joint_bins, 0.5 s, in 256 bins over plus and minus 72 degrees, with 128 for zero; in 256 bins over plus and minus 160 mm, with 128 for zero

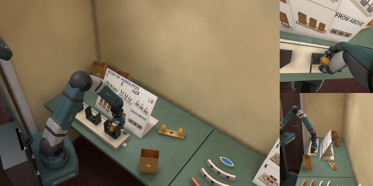R joints -18 32 119 28 30, 428 152 89, -58 13 -80, 78 -16 -60, 34, tips 17 24 125, 25 72 126, 6 73 126. Torso joints 688. Base. Camera 42 -846 1451, 35 61 -70, 88 -48 2

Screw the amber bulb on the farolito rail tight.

120 131 122 131 35 100 128 126 128 129 130 128 128 128 128 128 128 128 128
